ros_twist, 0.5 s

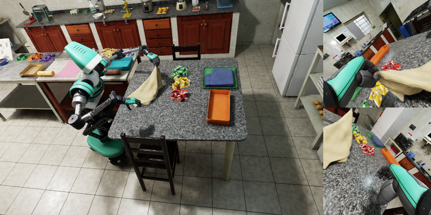R 525 -272 981, 14 10 -99, 82 55 17, 60, tips 15 9 124, 21 84 125, 4 84 125, -12 85 122, -27 87 109. L 635 262 1026, 31 -25 -92, -72 57 -40, 0, tips 18 -50 121, 18 -63 126, 4 -54 124, -12 -53 122, -28 -54 109. Base. Camera 1044 -1476 2109, -18 72 -68, 98 12 -13

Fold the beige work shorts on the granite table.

right_twist: {linear: {x: 0.000, y: 0.000, z: 0.000}, angular: {x: 0.00, y: 0.00, z: 0.00}}
right_gripper: {position: 0.060}
right_thumb: {thumb_x: 0.000, thumb_y: 0.000, thumb_z: 0.000}
right_index: {index_x: 0.000, index_y: 0.000, index_z: 0.000}
right_middle: {middle_x: 0.000, middle_y: 0.000, middle_z: 0.000}
right_ring: {ring_x: 0.000, ring_y: 0.000, ring_z: 0.000}
right_little: {little_x: 0.000, little_y: 0.000, little_z: 0.000}
left_twist: {linear: {x: 0.023, y: 0.112, z: -0.038}, angular: {x: 0.04, y: 0.07, z: 0.26}}
left_gripper: {position: 0.000}
left_thumb: {thumb_x: 0.000, thumb_y: 0.000, thumb_z: 0.000}
left_index: {index_x: 0.000, index_y: 0.000, index_z: 0.000}
left_middle: {middle_x: 0.000, middle_y: 0.000, middle_z: 0.000}
left_ring: {ring_x: 0.000, ring_y: 0.000, ring_z: 0.000}
left_little: {little_x: 0.000, little_y: 0.000, little_z: 0.000}
cmd_vel: {linear: {x: 0.000, y: 0.000}, angular: {z: 0.000}}
